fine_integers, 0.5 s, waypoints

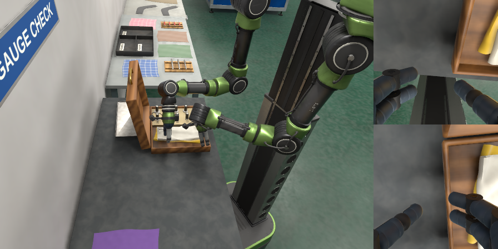R 435 -181 144, -1 0 -100, -36 -93 0, 30, tips 0 -24 146, 12 23 147, -12 23 147. L 283 -100 141, -23 8 -97, -36 -93 1, 42, tips 0 30 145, 12 -29 146, -12 -29 146. Base. Camera 828 619 1015, -39 -64 -66, -88 47 7
43496,-18101,14371,30892,-5709,-120,3020,0,-2416,14557,1152,2314,14678,-1152,2315,14661,28289,-10049,14122,-30327,5694,3815,4178,0,2982,14511,1152,-2912,14641,-1151,-2901,14637,0,0,0

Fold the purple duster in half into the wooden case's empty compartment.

43249,-18418,14371,30914,-5705,-109,3082,0,-2484,14606,1151,2348,14686,-1151,2347,14693,28043,-10403,14152,-30307,5681,3807,4265,0,2984,14516,1152,-3004,14620,-1152,-2996,14576,1692,4070,1
